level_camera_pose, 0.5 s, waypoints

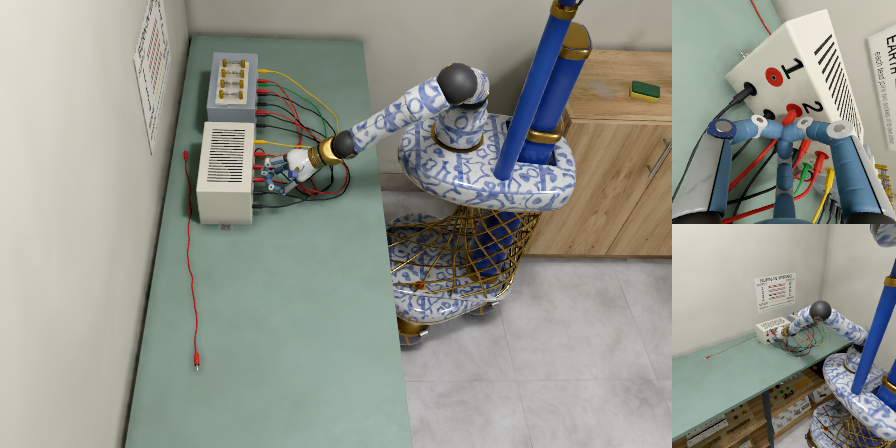R -96 1303 1261, -84 54 -3, -30 -42 86, 1, tips 0 -9 133, 4 3 130, -9 6 133. Base. Camera 1397, 6 76 65, 100 -7 0
R476826565416554497470458586001t500500500i500500500m500500500 B500500500

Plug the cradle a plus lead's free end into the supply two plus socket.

R472826565415552496471458586003t500514489i485491486m519488482
